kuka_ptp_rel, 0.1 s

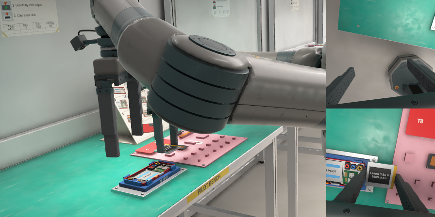R joints 89 39 -83 105 91 -96 86, 591 -187 67, 0 0 -100, -33 -94 0, 69. L joints 111 55 -85 108 -71 107 -123, 529 321 246, 0 0 -100, 0 -100 0, 128. Torso joints 587. Camera 233 1052 476, 27 -94 -22, -96 -27 -7

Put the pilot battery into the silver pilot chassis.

R: PTP_REL {A1 0.39, A2 -3.05, A3 -0.51, A4 -1.98, A5 0.05, A6 0.30, A7 1.09}
R: GRIP(65.4)
